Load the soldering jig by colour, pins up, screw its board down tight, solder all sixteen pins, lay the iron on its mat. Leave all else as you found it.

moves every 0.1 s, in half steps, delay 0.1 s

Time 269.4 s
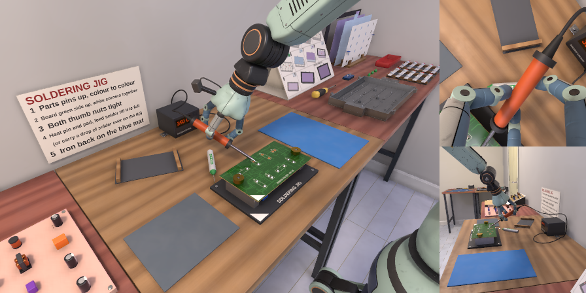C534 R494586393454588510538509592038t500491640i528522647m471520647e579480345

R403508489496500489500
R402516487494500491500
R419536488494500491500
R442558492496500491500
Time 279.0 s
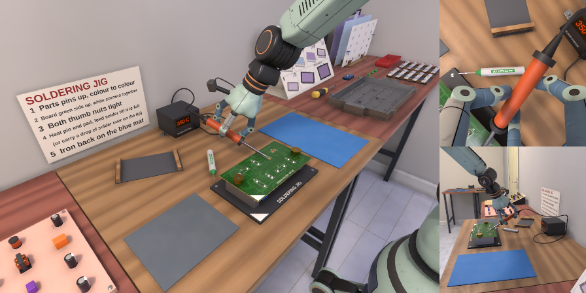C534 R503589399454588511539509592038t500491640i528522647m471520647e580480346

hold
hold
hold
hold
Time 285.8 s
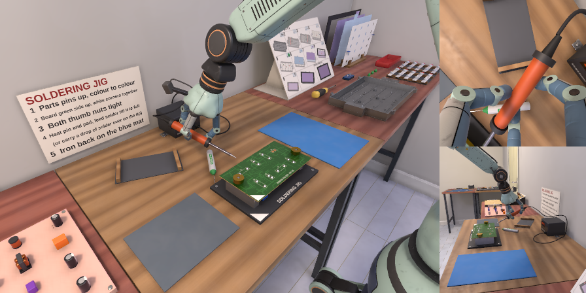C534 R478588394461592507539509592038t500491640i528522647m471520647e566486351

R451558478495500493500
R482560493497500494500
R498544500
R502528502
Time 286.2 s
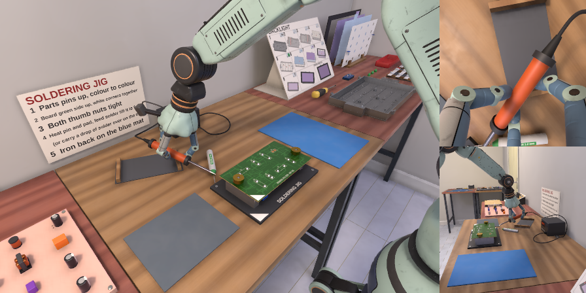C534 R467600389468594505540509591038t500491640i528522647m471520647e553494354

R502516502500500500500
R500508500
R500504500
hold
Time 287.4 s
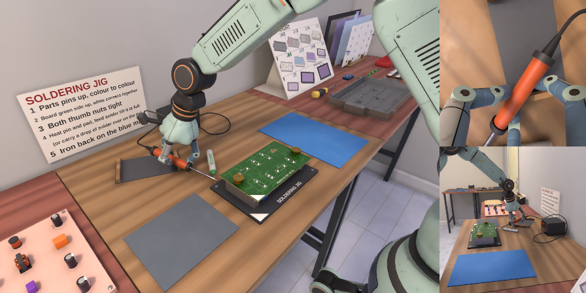C534 R467604389468595504540509591038t500491640i528522647m471520647e552496355

R502464500501500504500
R515438503501500506500
R533424512503500508500
R560442526506500509500
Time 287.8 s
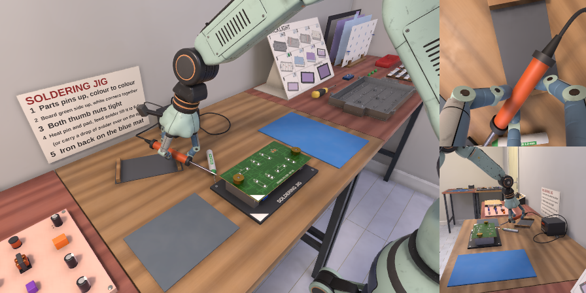C534 R468599389467594505540510591038t500491640i528522647m471520647e556492354

R584470538504500509500
R596486546503500508500
R598490545503500508500
R593492542503500508500
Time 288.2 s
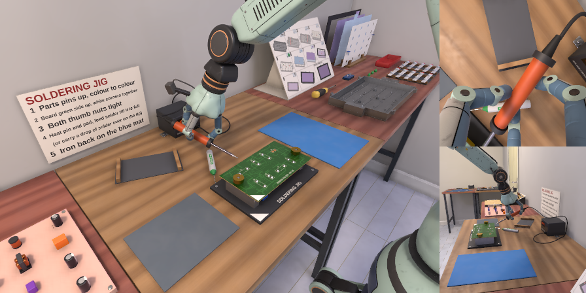C534 R482589395460591507539510591038t500491640i528522647m471520647e570484351

R586492539505500507500
R569500532505500505500
R549508522
R526512511502500502500
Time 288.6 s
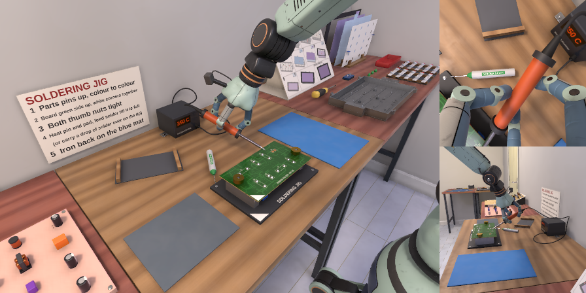C534 R503587405454588510539510592038t500491640i528522647m471520647e579480348

R509510504
R502510502
R500508500
R500504500
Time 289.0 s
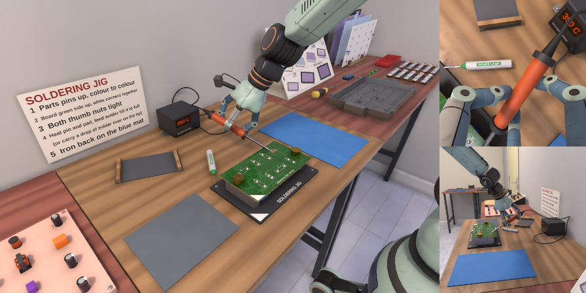C534 R506589407453588511539509592038t500491640i528522647m471520647e579480348

hold
hold
hold
hold
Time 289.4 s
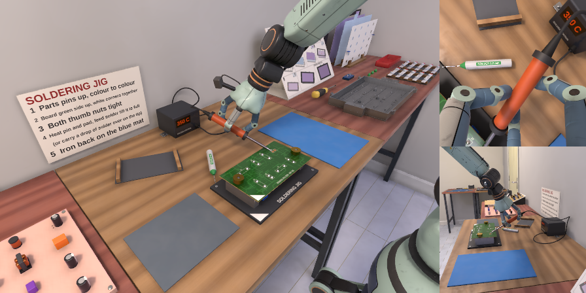C534 R506590407454588511539509592037t500491640i528522647m471520647e579481349

hold
hold
hold
hold
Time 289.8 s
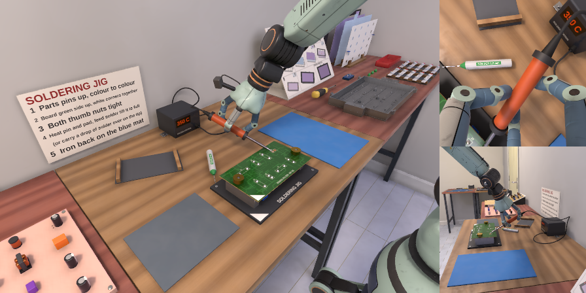C534 R506590407454588511539509592037t500491640i528522647m471520647e579481349

hold
hold
hold
hold
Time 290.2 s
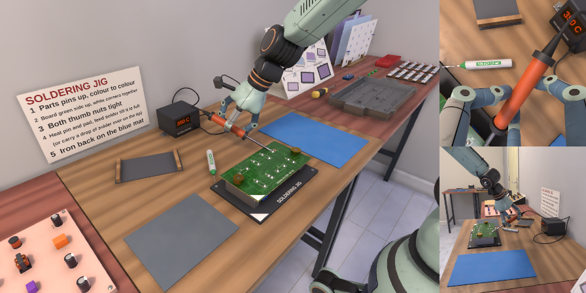C534 R506590407454588511539509592037t500491640i528522647m471520647e579481349

hold
hold
R495488497500498500500
R484478493500498498500
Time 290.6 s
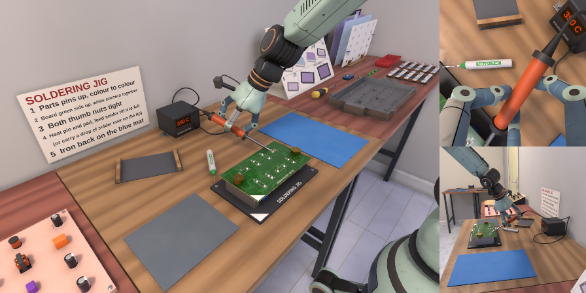C534 R506590407454588511539509592037t500491640i528522647m471520647e579481349

R454484480497500496500
R423496467497500494500
R405506458497500492500
R402508455497500492500
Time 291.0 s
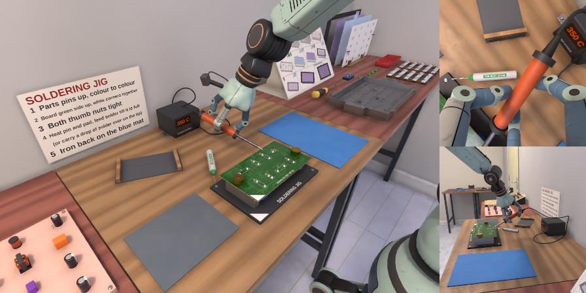C534 R497587403456589509538509592037t500491640i528522647m471520647e576481349

R404510454495500493500
R405512456495500493500
R416530464495500493500
R434550471495500493500
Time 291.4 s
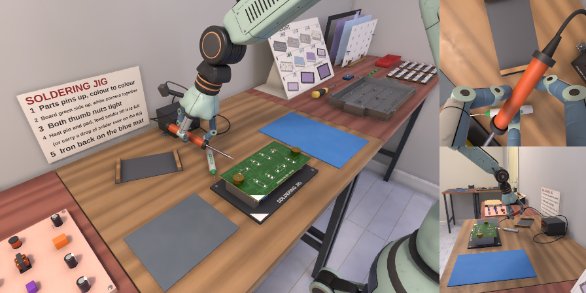C534 R476589393462592507539509592037t500491640i528522647m471520647e564487352

R465558484497500494500
R487556494497500496500
R500538500
R500522502500500500500
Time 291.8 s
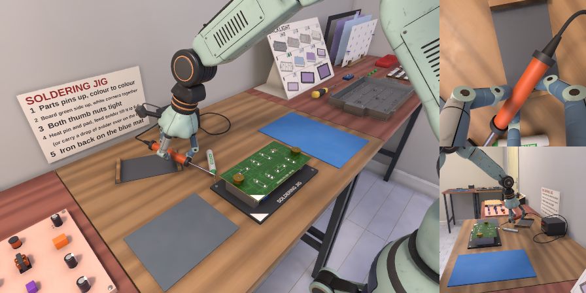C534 R467601389467594504540510591037t500491640i528522647m471520647e553495355

R502512500
R500510500
R498506500500500500500
R498502500
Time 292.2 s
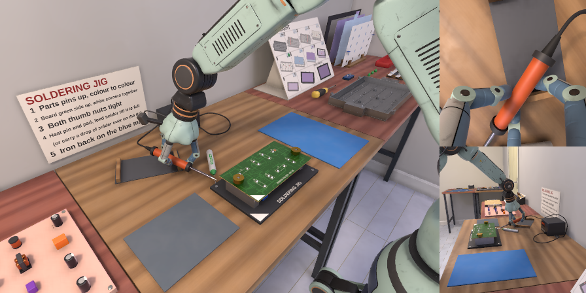C534 R467604389468595504540510591037t500491640i528522647m471520647e552496356

hold
R500500500
hold
hold
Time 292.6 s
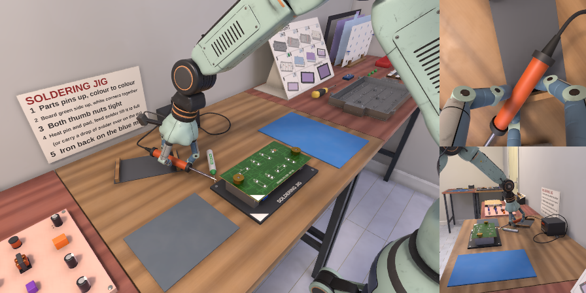C534 R467605389468595504540510591037t500491640i528522647m471520647e551496356

hold
hold
hold
R500482500500500502500
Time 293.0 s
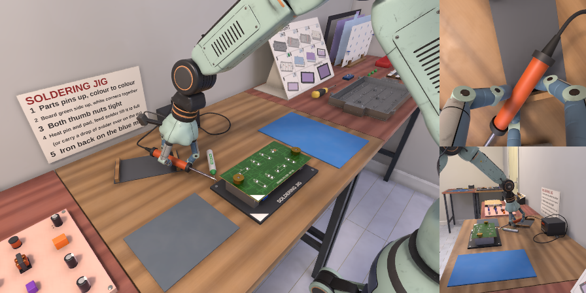C534 R467605389468595504540510591037t500491640i528522647m471520647e551496356

R504460501503500504500
R519436505503500508500
R537424512504500509500
R564442529504500509500
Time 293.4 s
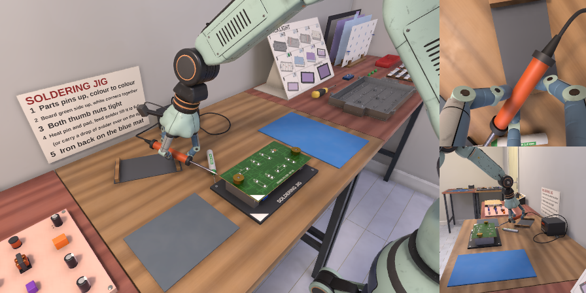C534 R468599389466594505539509591037t500491640i528522647m471520647e556492354

R587470541504500509500
R598486547506502509500
R598488547506502509500
R598490545506500509500
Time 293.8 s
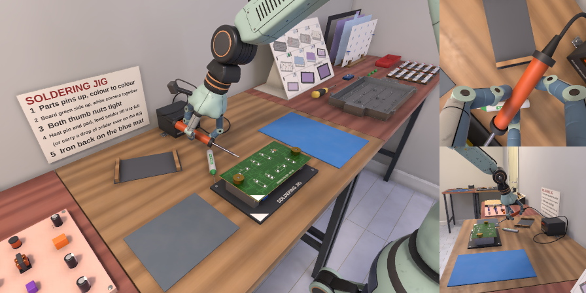C534 R485588397458590508539510592037t500491640i528522647m471520647e571484350

R591492542505500507500
R573498534503500506500
R551506525503500504500
R529510515502500502500
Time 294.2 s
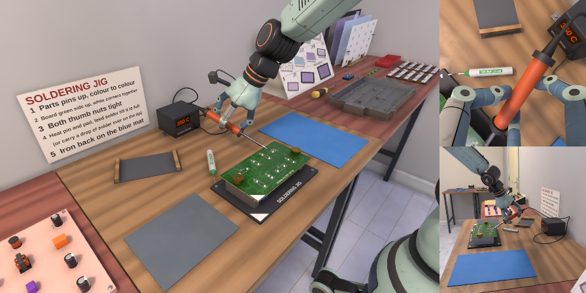C534 R504587406452587511539510592037t500491640i528522647m471520647e580480347

R511512506
R502510502
R500508500
hold
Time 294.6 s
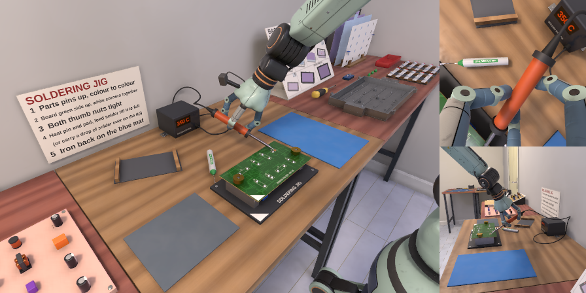C534 R508589408451586512539509592037t500491640i528522647m471520647e580480348

R500502498
hold
hold
R500500500
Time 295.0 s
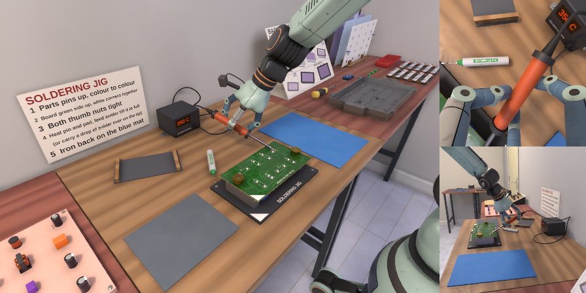C534 R508589408452587512539509592037t500491640i528522647m471520647e580480348

hold
hold
hold
hold
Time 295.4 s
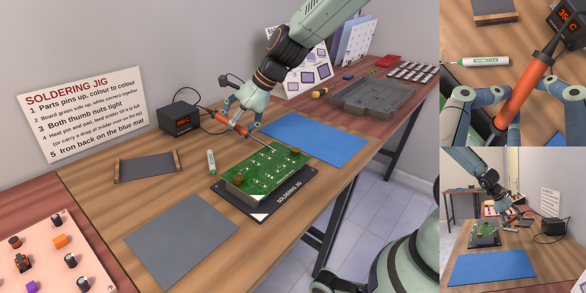C534 R508589408452587512539509592037t500491640i528522647m471519647e580480348

hold
hold
hold
hold
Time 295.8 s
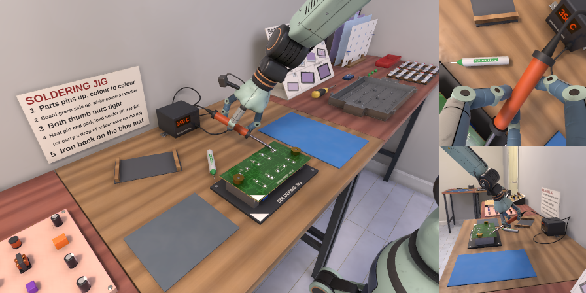C534 R508589408452587512539509592037t500491640i528522647m471519647e580480348

R500500500500500502500
hold
hold
hold
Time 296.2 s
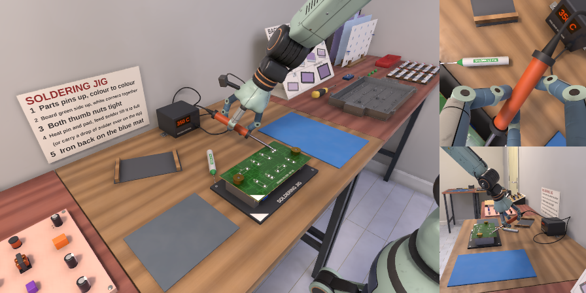C534 R508589408451587512539509592037t500491640i528522647m471519647e580480348

R500488500
R504474501
R518458507499508496500
R535450514498516490500
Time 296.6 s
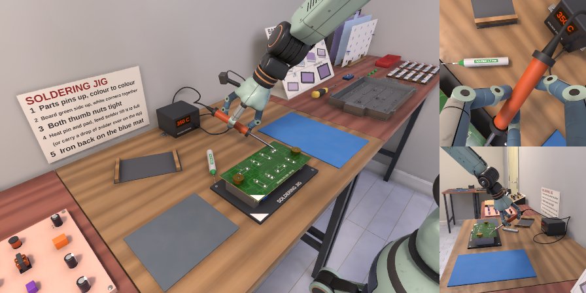C534 R509587408451586512539509592037t500491640i528522647m471520647e581480347

R557454524496522487500
R575464533495524485500
R586480537493524485500
R590492539494524487500
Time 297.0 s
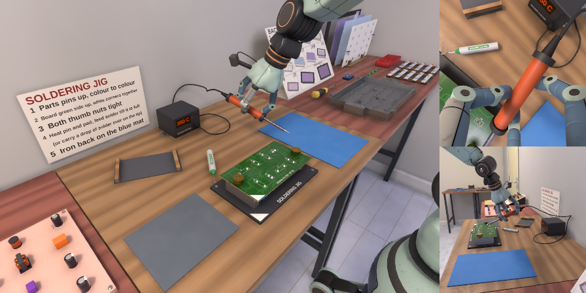C534 R520578413461591516552508585037t500491640i528522647m471520647e586477341

R595498540493524485500
R592500538493524485500
R593502540491524485500
R593502540491524485500
